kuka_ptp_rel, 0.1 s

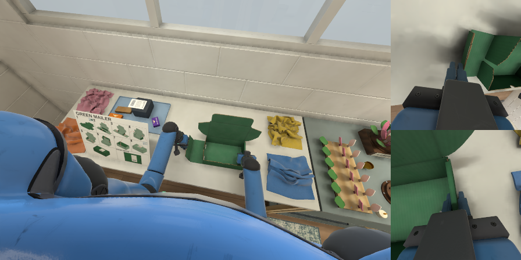R joints -5 -11 92 -5 -46 3, 483 -191 28, 57 -1 -82, 6 -100 6, 15. L joints 1 -1 93 16 -89 4, 441 161 57, 6 -27 -96, 7 -96 27, 7. Torso joints 756. Base. Head 13 60. Camera 92 17 905, 49 12 -86, 23 -97 0

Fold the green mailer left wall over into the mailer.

R: GRIP(11.4)
L: PTP_REL {A1 -1.57, A2 -0.91, A3 2.61, A4 0.21, A5 0.47, A6 1.98}
L: GRIP(40.0)
